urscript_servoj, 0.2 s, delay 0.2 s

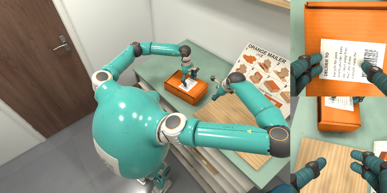R joints 107 98 -91 128 -75 52 -131, 413 -235 203, 34 36 -87, 94 -4 35, 40, tips 0 -30 145, 12 28 146, -12 28 147. L joints 92 33 -72 82 -91 79 -117, 504 -15 97, 6 -17 -98, -99 7 -7, 66, tips 0 47 145, 12 -36 147, -12 -35 147. Torso joints 482. Base. Camera -281 -439 979, 43 50 -75, 65 -75 -12
servoj([1.8650, 1.7110, -1.5954, 2.2421, -1.3114, 0.9097, -2.2846]) # right
rq_move(173) # right
set_thumb([0.000, -0.030, 0.145]) # right
set_index([0.012, 0.028, 0.146]) # right
set_middle([-0.012, 0.028, 0.147]) # right
servoj([1.6131, 0.5821, -1.2545, 1.4368, -1.5798, 1.3839, -2.0374]) # left
rq_move(122) # left
set_thumb([0.000, 0.047, 0.145]) # left
set_index([0.012, -0.036, 0.147]) # left
set_middle([-0.012, -0.035, 0.147]) # left
set_torso([0.482])
set_base([0.000, 0.000, 0.0000])

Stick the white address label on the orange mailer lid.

servoj([1.8648, 1.7121, -1.5948, 2.2400, -1.3090, 0.9110, -2.2882]) # right
rq_move(174) # right
set_index([0.012, 0.028, 0.147]) # right
servoj([1.6128, 0.5900, -1.2607, 1.4924, -1.5673, 1.4093, -1.9817]) # left
rq_move(71) # left
set_thumb([0.000, 0.054, 0.145]) # left
set_index([0.012, -0.051, 0.147]) # left
set_middle([-0.012, -0.055, 0.146]) # left
set_base([0.000, 0.000, -0.0001])
